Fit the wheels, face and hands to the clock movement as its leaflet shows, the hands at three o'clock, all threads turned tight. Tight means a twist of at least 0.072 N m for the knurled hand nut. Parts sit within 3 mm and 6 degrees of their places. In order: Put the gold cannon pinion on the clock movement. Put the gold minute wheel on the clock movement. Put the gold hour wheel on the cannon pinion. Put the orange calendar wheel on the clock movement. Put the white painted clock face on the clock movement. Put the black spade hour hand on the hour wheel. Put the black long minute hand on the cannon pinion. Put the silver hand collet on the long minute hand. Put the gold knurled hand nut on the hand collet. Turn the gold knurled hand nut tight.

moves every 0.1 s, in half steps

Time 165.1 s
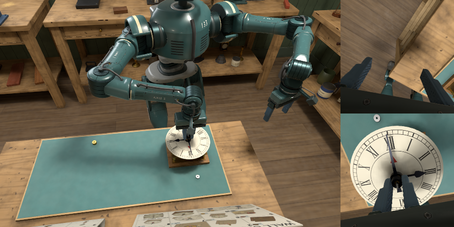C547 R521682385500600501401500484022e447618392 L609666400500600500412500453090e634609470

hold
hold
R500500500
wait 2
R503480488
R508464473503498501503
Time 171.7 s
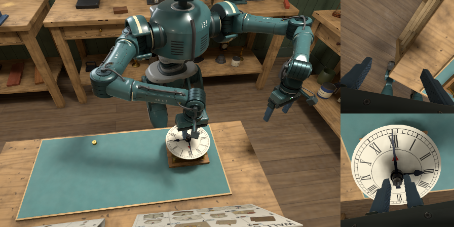C547 R522679385497599510403500474025e450618391 L609666400500600500412500453090e634609470

hold
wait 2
R497474497500502500500
R485452495500504500509
R450460500497508499500
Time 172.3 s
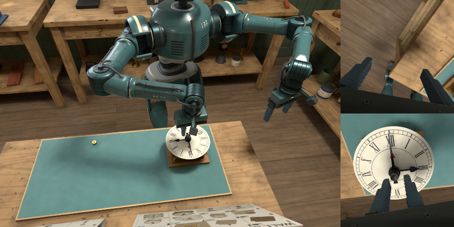C547 R519673384497599510403500476030e448616392 L609666400500600500412500453090e634609470

R415486505497512499500e417488524
R396504507497514499500
R395512509498514501500
R395518509498514501500
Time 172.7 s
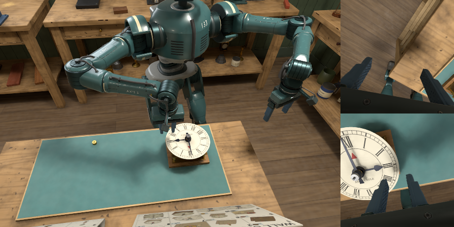C547 R501674386499600508401500485034e428616399 L609666400500600500412500453090e634609470

R397520509498516501500
R397520509498516501500
R397522509498514501500
R398524511498514501500
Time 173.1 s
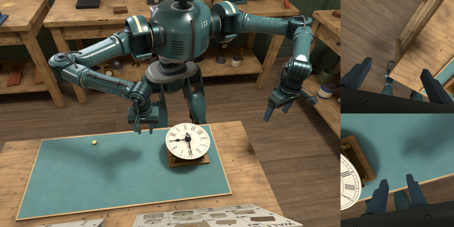C547 R476679388500600506400500497034e410619412 L609666400500600500412500453090e634609471

R398524511496514502500
R398524511496514502500
R398526511498514501500
R398528511498516501500
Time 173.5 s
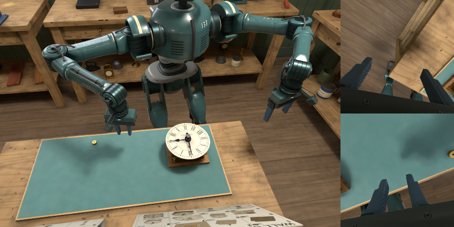C547 R455684390500600504400500508034e396622430 L609666400500600500412500453090e634609471

R399530508496516502500
R400530510496514502500
R400532510498514501500e475508580 Le499500498
R404532510498514501500
